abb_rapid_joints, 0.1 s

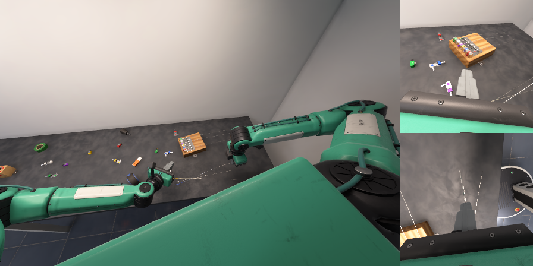R joints 60 69 -95 136 57 -80 -10, 341 -301 138, -1 -8 -100, -99 14 0, 0. L joints 64 33 -119 119 155 53 98, 460 -8 114, 65 -60 -47, -68 -73 0, 0. Torso joints 810. Base. Head -22 51. Camera 125 -30 754, 58 -23 -78, -38 -93 0
T_ROB_R: MoveAbsJ [60.1,69.1,-94.8,135.9,57.4,-80.1,-10.5], vmax, fine, tool0;
T_ROB_R: g_MoveTo 0.0;
T_ROB_L: MoveAbsJ [63.7,32.6,-119.1,119.1,154.8,52.9,98.2], vmax, fine, tool0;
T_ROB_L: g_MoveTo 0.0;
Set_torso [809.6];
Set_base [0.0,0.0,0.0];
Set_head [-22.1,51.4];

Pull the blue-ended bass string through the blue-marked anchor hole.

T_ROB_R: MoveAbsJ [66.3,71.4,-89.4,138.8,67.4,-86.2,-13.0], vmax, fine, tool0;
Set_base [0.0,0.1,0.0];
